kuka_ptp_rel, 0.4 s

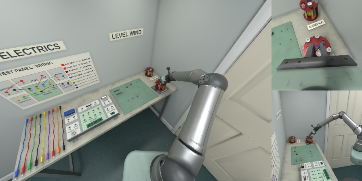R joints 34 53 33 82 -4 12 -35, 778 -97 113, 66 20 -72, 29 -96 0, 21. Torso joints 530. Head 2 45. Camera 13 153 719, 70 3 -71, 4 -100 0

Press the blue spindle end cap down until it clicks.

PTP_REL {A1 0.22, A2 -2.89, A3 0.29, A4 0.15, A5 0.56, A6 2.37, A7 0.88}
